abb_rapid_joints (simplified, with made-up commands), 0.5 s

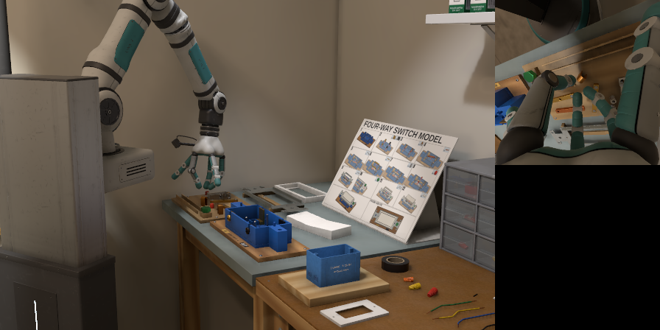R joints 7 28 119 -2 46 14, 459 -53 67, -21 0 -98, 92 -33 -20, 21, tips 0 -18 146, 111 -36 131, 10 15 146, -11 15 147, -113 -36 129. Torso joints 777. Base. Camera -1103 -1154 521, 84 51 -20, 52 -86 -1
MoveAbsJ [6.8,27.7,118.9,-2.2,45.5,13.9], v10, fine, tool0;
g_MoveTo 20.6;
Set_thumb [0.0,-18.0,146.2];
Set_index [111.4,-36.0,130.6];
Set_middle [10.4,15.1,146.4];
Set_ring [-10.9,15.1,146.5];
Set_little [-112.9,-36.2,129.0];
Set_torso [777.4];
Set_base [0.0,0.0,0.0];

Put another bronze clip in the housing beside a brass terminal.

MoveAbsJ [7.0,28.4,118.8,-1.7,44.6,13.2], v20, fine, tool0;
g_MoveTo 20.8;
Set_thumb [0.0,-18.1,146.2];
Set_index [113.8,-36.9,128.1];
Set_middle [10.0,14.6,146.4];
Set_ring [-10.9,15.4,146.0];
Set_little [-113.1,-36.3,128.8];
Set_base [-0.1,-0.1,0.0];
